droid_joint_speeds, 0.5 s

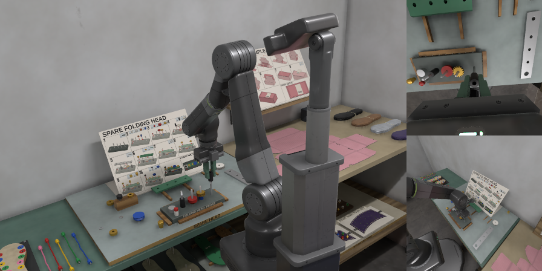R joints -16 24 108 0 48 5, 429 40 934, 0 0 -100, 19 -98 0, 19. Torso joints 440. Base. Camera -876 551 1699, 86 -33 -39, -38 -92 -7

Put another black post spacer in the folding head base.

[0.00, 0.07, 0.03, 0.00, -0.10, 0.00, 1.00, 0.000, 0.000, 0.000, 0.000]
